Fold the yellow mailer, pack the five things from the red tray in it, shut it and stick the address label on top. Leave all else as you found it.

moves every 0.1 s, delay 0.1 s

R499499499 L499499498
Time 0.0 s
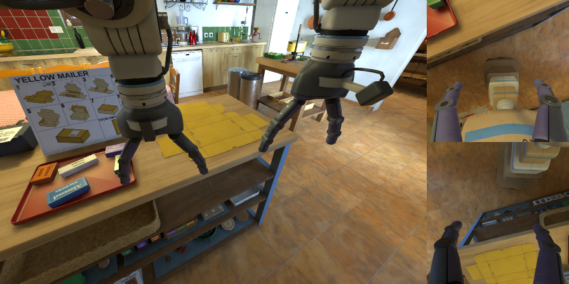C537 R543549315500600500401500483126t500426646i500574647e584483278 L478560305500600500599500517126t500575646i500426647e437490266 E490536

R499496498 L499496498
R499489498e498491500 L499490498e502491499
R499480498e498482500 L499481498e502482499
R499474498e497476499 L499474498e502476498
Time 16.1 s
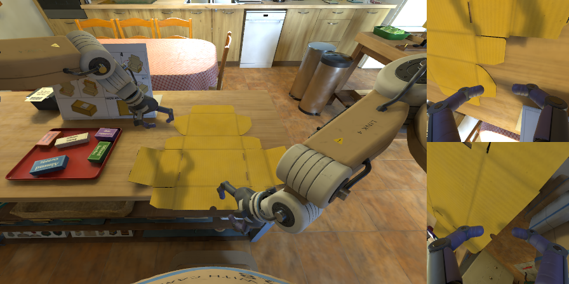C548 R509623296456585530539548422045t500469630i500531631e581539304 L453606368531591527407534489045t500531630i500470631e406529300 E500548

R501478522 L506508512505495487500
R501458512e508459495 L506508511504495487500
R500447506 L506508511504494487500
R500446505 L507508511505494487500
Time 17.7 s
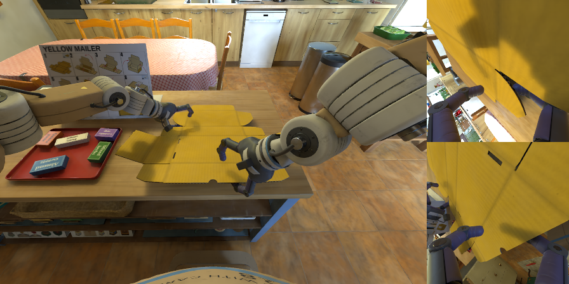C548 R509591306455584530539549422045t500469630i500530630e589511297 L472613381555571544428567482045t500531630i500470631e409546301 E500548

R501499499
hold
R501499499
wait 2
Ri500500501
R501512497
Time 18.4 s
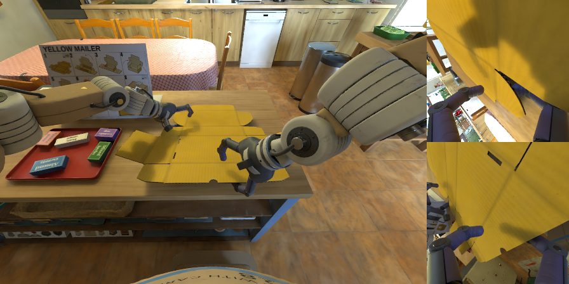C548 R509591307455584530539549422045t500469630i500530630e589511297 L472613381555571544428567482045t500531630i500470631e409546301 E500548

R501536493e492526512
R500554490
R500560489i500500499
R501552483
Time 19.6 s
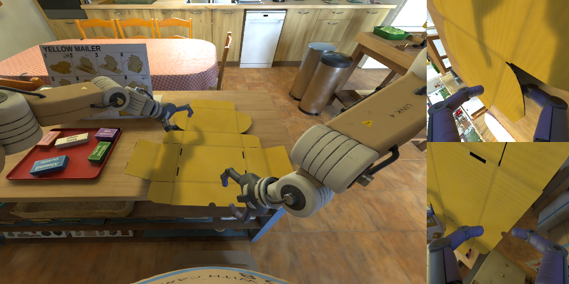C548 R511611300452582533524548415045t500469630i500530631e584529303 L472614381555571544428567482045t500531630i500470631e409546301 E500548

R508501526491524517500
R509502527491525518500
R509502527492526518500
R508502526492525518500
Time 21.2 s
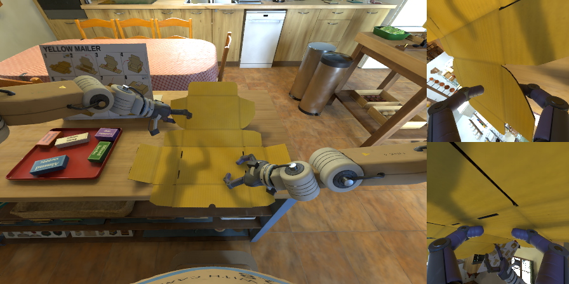C548 R517620326445564554436509424044t500469630i500529628e611558291 L473604372568563538427554542047t500533631i500470631e400541298 E500548

L500480471525529506500t500496499e482485491
Ri500503506 L498481467526528506500
L497483464526528506500t500495499
L496487461526528506500
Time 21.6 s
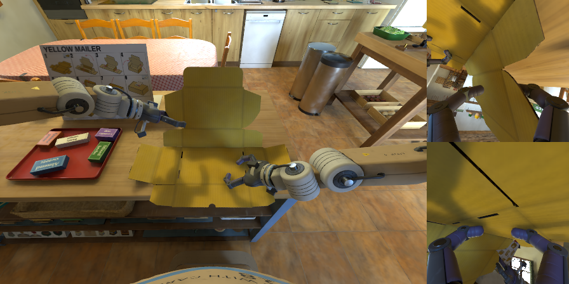C548 R517621326445564554436509424044t500469630i500529629e612558291 L472596358577556530453520586046t500532631i500470631e389535292 E500548

Ri500504505 L495490458526528505500
L494495456525528505500t500496499
Ri500505505 L493501456524529506500
L492508456523531507500e488501489
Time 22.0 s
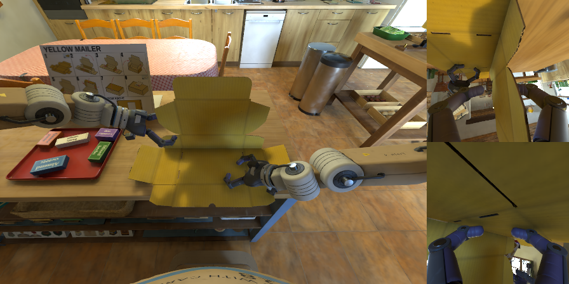C548 R517621326445564554436509424044t500469630i500529630e612558291 L470594343582553519485487598044t500530631i500470631e383532287 E500548

L492514459522531508500t500498500e492505493
Ri500505505 L492519463522531507500t500499500e496506497
L493523467523531505500e500505501
Ri500505505 L495520476518524503500e500507502
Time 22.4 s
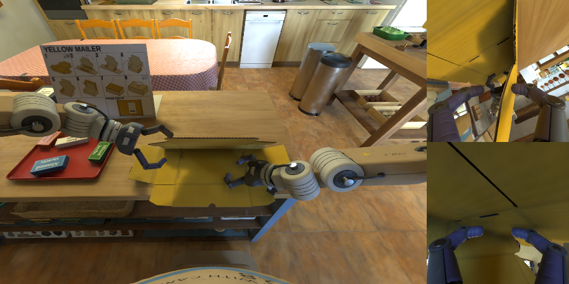C548 R517620327445564554436509424044t500469630i500530630e612558291 L466602325581558500534454582044t500530631i500470631e378533283 E500548

Ri500506505 L498509488509512502500t500499500e500504502
L502495503496496500500t500499500e500505500
L506481519484479498500t500499500
L508474533476468495500t500501500
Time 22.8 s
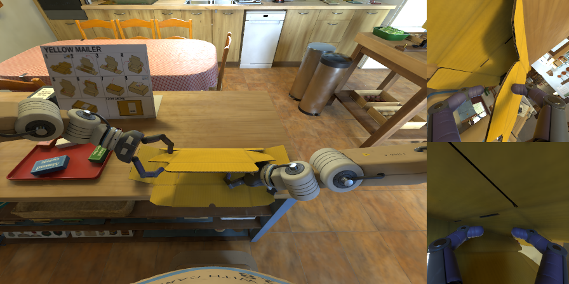C548 R517620327445564554436509424044t500469630i500530630e612558291 L467602326581559500532455584043t500530631i500470631e378536283 E500548

L509474542474465492500
Ri500506505 L510482547473464492500
Ri500507505 L510489550472465492500
L506496549473467494500
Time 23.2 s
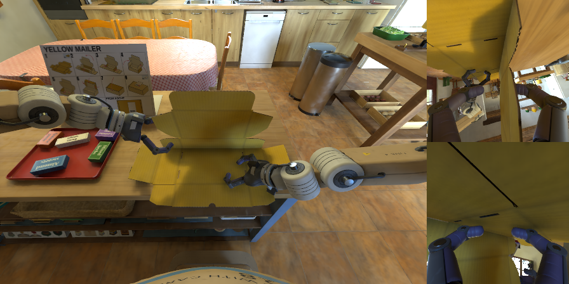C548 R517620327445564554436509424045t500469630i500530630e612558291 L470594345582554519482492598045t500531631i500470631e381538286 E500548

L499502543475471495500
L485506535478476496500
L468508528481479496500t500500499
L464507520486484497500
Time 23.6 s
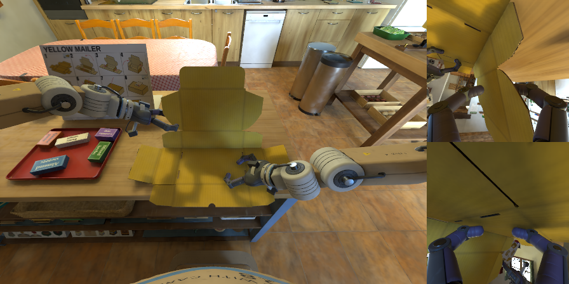C548 R517620327445564554436509424045t500469630i500531630e612557291 L464597361577557529450525583044t500531631i500470631e386541290 E500548

L473504512491490498500
L487502505496495500500
L496500501
L500499499500499500500
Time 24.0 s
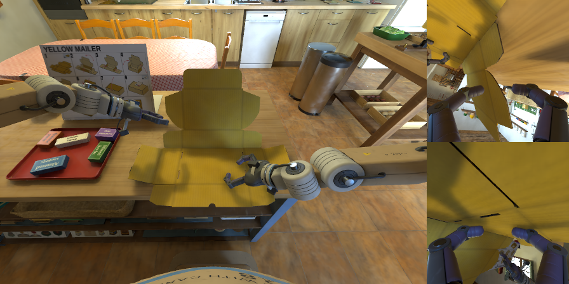C548 R517620327445564554436509424045t500469630i500530630e612558291 L457598364575559532442533575045t500531630i500470631e385542289 E500548

Ri500507504 L500498499
hold
L497506492501508509500
L490519479501520524500e519473514
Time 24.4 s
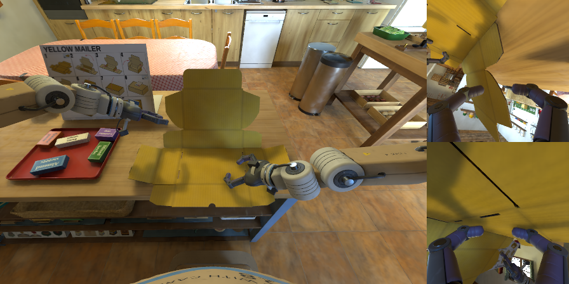C548 R517620327445564554436509424045t500469630i500531630e612558291 L457598364574559531443532575044t500531630i500470631e385542289 E500548

Ri500507505 L489528475501524528500e526471517
L495532482501517521500
Ri500507505 L509530488500509512500
L522519492500504505500
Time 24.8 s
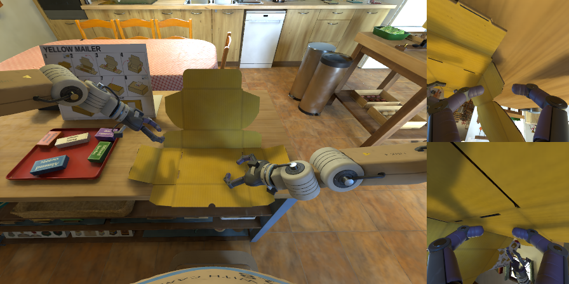C548 R517620327445564554436509424045t500469630i500531630e611558291 L454611356559580515457515589045t500531630i500470631e392534294 E500548

L526505489499500499500
L521495482498498493500
L513488476496497488500
L512484473495497485500
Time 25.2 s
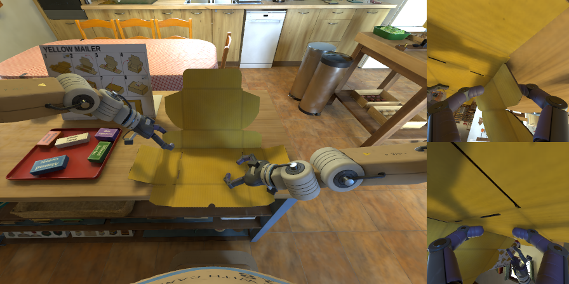C548 R517620327445564554436509424046t500469630i500531630e611558291 L463613350561578513458518589045t500531630i500470631e394536295 E500548

L517484473496497487500
L524486477498498491500
L530490482499499495500
L534494487500499498500t500498500
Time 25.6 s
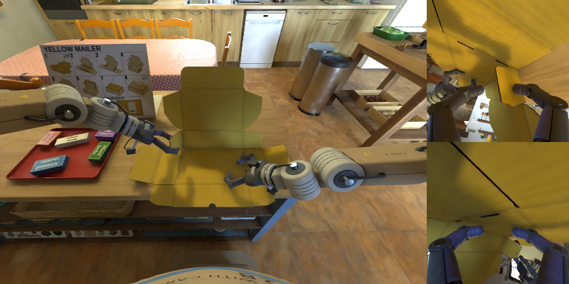C548 R517620327445564554436509424045t500469630i500531630e612558291 L473607340573568512458529586046t500532630i500470631e387540291 E500548

L536499492501499500500
L536503499501498500500
L532508507e526506516
L529513513501499500500e530508517
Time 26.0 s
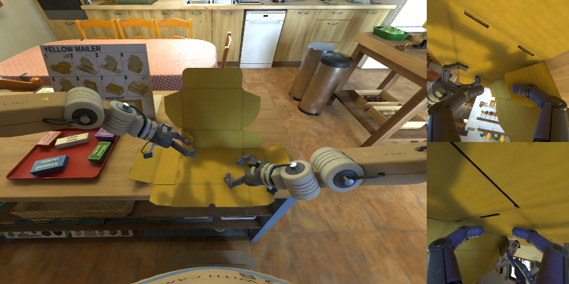C548 R517620327445564554436509424045t500469630i500531630e612558291 L485608339572567514456529585044t500530630i500470631e392541294 E500548

L521512512501499500500
L510505506
R498500499503494493500 L497487501
R497492501508485482500 L486463500501501500500
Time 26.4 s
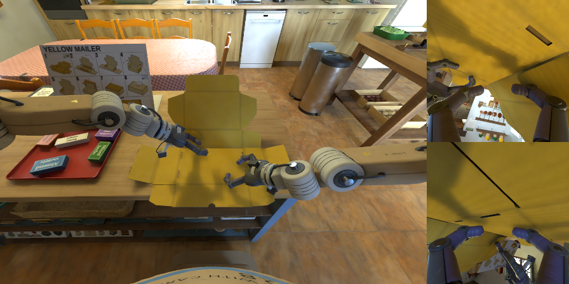C548 R517620327445565553438511422046t500469630i500531631e611556291 L492610343572567515456528585044t500530630i500470631e399543298 E500548

R496489504513476472500 L480453492504504502500t500501500
R495492505516469464500i500505503 L479460477509508506500
R496497506516464461500i500501501 L481477459515514510500
R498501506514462460500e451461518 L484492445520518513500e480479483
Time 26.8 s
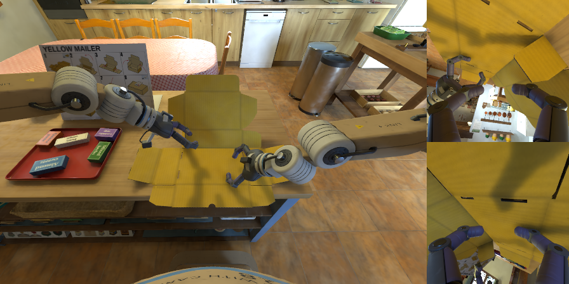C548 R516617329457577547485545412048t500469630i500533633e598541300 L484595335569571517463514592045t500531630i500470631e391532292 E500548

R499502507512460461500i500501501e451465512 L488503439523521515500e485482486
R500504508511458462500i500502500e452471508 L493510440524522516500e495486493
R500504509509456464500e454478504 L504518446524523517500
R500503509506455466500i500503500e455481501 L516527453523524518500
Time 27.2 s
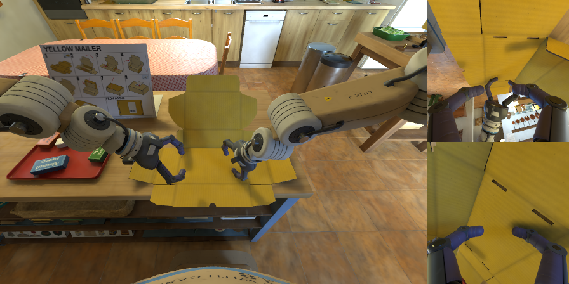C548 R515618332476589538558545432046t500469630i500532632e579528304 L481599312559578523493476597045t500531630i500470631e389526290 E500548

R499501508503454467500i500502500e455483498 L527535459521524519500
R497500506501454469500e452483494 L534540463520524519500
R497503504500460474500i500499499e458492494 L530533471517520515500
R497510503499471481500i500498499e466504496 L520520481511513510500
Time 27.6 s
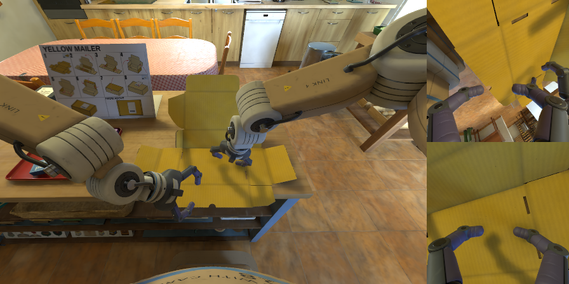C548 R514619334495595530598510485047t500469630i500533632e560522302 L492615297547583529533453582045t500531630i500470631e420528303 E500548

R498513501499484489500i500498499 L509508491505505505500
R499511500500493495500i500498499
R500509499 L501500499501500500500
Ri500499502
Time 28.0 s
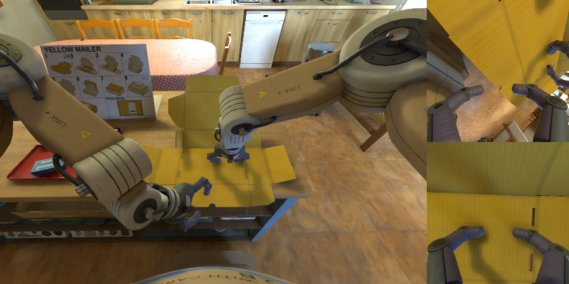C548 R513622336501596529600499500045t500470628i500531629e555524302 L494618295545584531538451578045t500531630i500470631e428529305 E500548

R501508498
Rt500499503i500499503
Ri500499504
Rt500499504
Ri500498505
Rt500499504 L501500500
hold
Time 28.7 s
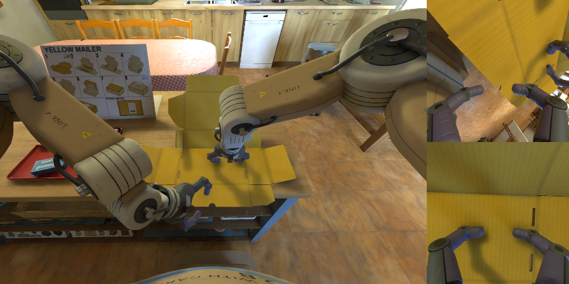C548 R513622336500596529600500500045t500469629i500531629e555524302 L494618296545584531538451578045t500531630i500470631e428529305 E500548

Rt500499504
Ri500499505
hold
L501501500
Rt500498504 L505511503
L509520509
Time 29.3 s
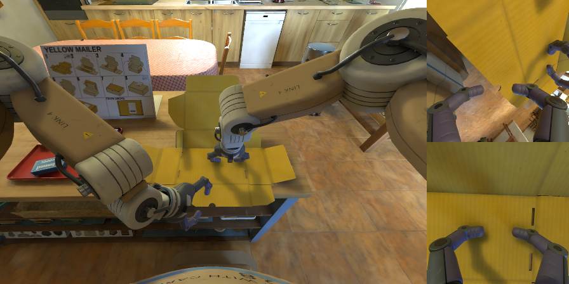C548 R513622336501596529600499500045t500469630i500531630e555524302 L495619296545584531538451578045t500531630i500470631e427532305 E500548

L508516519
L504502526499498500500
L499485521495491497500
L496472512491483493500
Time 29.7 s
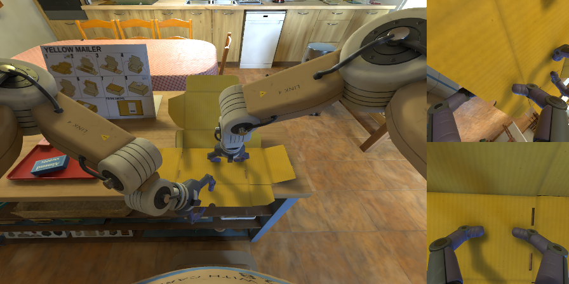C548 R513622336501596529600499500045t500470630i500531630e555523302 L497623304544584531536452580045t500531630i500470631e423535305 E500548

L494468511488477491500
L494469517488476491500
L496473523493483494500i500506497e487479494
Rt500497504 L499477527500492498500i500508496
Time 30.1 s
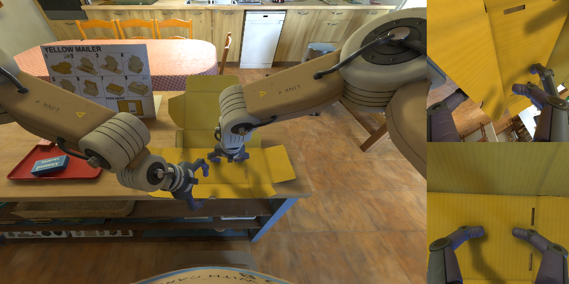C548 R513622336501596529600499500045t500470630i500531630e555523302 L495612310545584532504463593051t500531630i500463633e417527303 E500548

L500482530508496501500i500510496
L500488532515498502500i500511496
L501497533519498504500i500511496
L500505531519498504500i500512496
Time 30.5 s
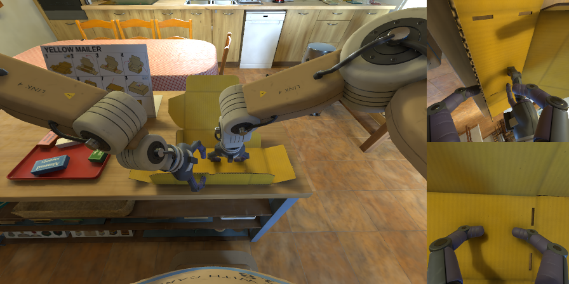C548 R513622336501596529600500500044t500469630i500531630e555523302 L494606323542579545499451587049t500531630i500465631e419525303 E500548

L500506520513498503500i500510497
L499501506505499501500
L492495487493501499500
L486492473485502497500i500501502
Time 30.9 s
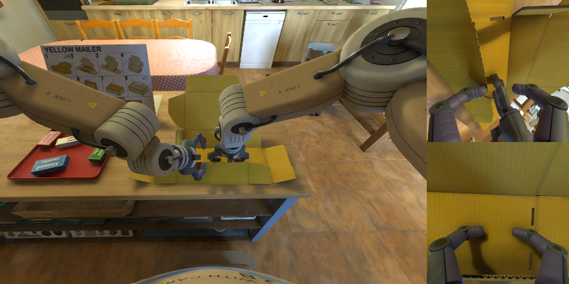C548 R513622336500596529600500500045t500469630i500530630e555523302 L494607329539573556499440580039t500531630i500475627e419526304 E500548

L488498463481503496500i500498503e473491492
L493507461481503497500i500497503e481500495
L488513469486502498500i500497502e479510496
Ri500500504 L477512481492501499500i500497501e468511492
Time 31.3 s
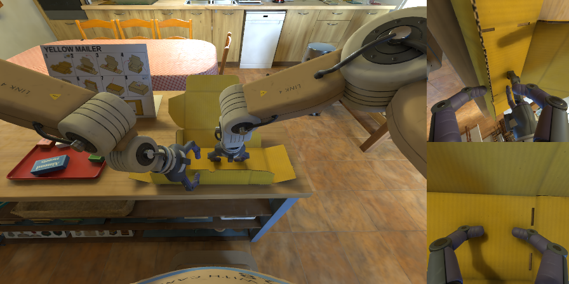C548 R513622336500596529600500500044t500469630i500530630e555523302 L490608315544583535500461592041t500531630i500474630e410525301 E500548

L465508492496501500500i500496501
L458504498i500497500
L454503501
L456502503
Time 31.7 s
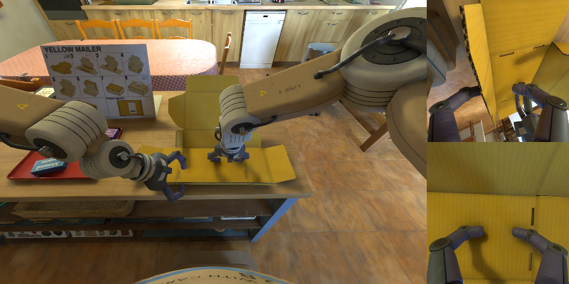C548 R513622336501596529600500500045t500469630i500530630e555523302 L477611312544584531500465594044t500531630i500470631e396528296 E500548

L462501508
Rt500496503 L473498514
Ri500500504 L489495523
L505493529499500500500
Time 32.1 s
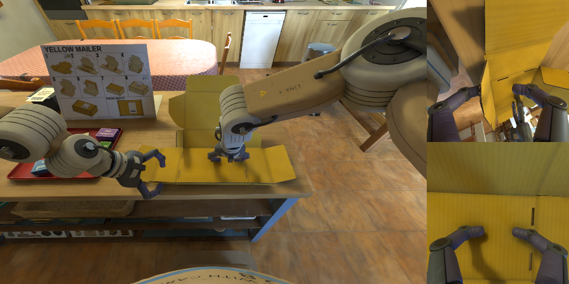C548 R514622336501596529600499500045t500469630i500531630e556523302 L461611317545584531500466594046t500531630i500469631e380532285 E500548

Rt500496504i500501504 L517494530495500501500e525489520
L525495528490499501500
L531499522485499502500i500502500
L534504515481499503500
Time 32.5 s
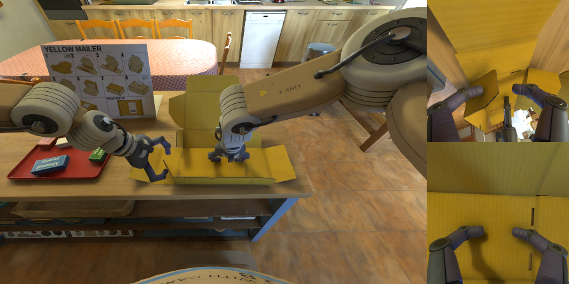C548 R514622336501596529600499500045t500469630i500530630e555523302 L467610329544587522500475597046t500531630i500468631e393528294 E500548

L534509505479499504500i500502500
L533513498479499504500i500502500
L528516488483500504500
L524516482487500503500
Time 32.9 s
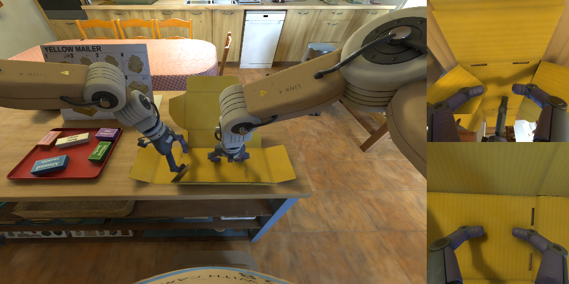C548 R514622336501596529600499500045t500469630i500531630e555523302 L480614329539592496500505600044t500531630i500471631e413530303 E500548

L513510486493500502500
L505500495i500499500
Ri500502504 L496479504503500499500
L490459509506500498500
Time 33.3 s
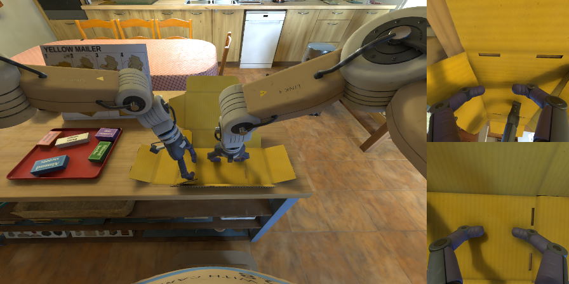C548 R513622336501596529600500500045t500469630i500530630e555523302 L485618325537592487500514599043t500531630i500471631e417532304 E500548

L483450508506500499500i500499500
L479452504505500499500i500499500
L471459497503500499500e470474482
L463465491502500500500
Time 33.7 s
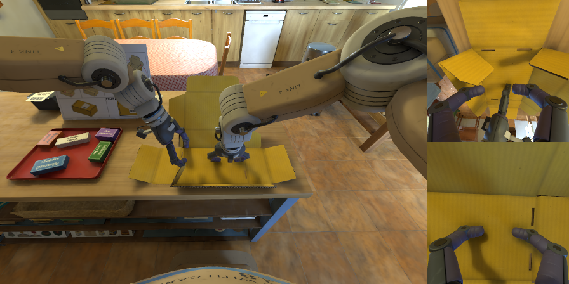C548 R513622336500596529600500500045t500469630i500530630e555523302 L477598328539592495500505600044t500531630i500470631e405519298 E500548

L458469486
L459473484
L470481488
L483489493
